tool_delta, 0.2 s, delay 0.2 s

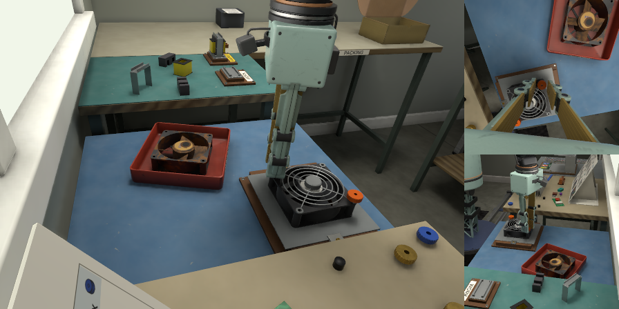R 99 321 458, 0 100 0, 7 0 100, 33. Camera 413, 3 57 82, 100 -6 0

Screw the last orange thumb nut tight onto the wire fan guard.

R500500500500499425500
